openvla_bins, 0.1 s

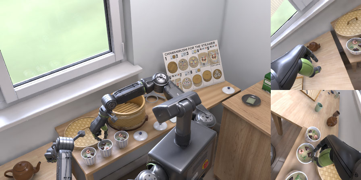R -176 258 1599, 22 74 64, -88 43 -19, 6, tips 15 31 124, 16 61 125, 6 44 73, -10 40 65, -21 39 59. L -342 333 1375, 5 80 60, 76 36 -55, 7, tips 15 -31 124, 15 -62 126, 7 -44 74, -10 -40 66, -21 -39 59. Base. Camera 1263, -5 -80 -60

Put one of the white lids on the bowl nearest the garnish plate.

122 126 130 122 121 138 15 128 128 128 128 128 128 128 128 128 128 128 128 128 128 128 128 128 128 128 128 128 19 128 128 128 128 128 128 128 128 128 128 128 128 128 128 128 128 128 128
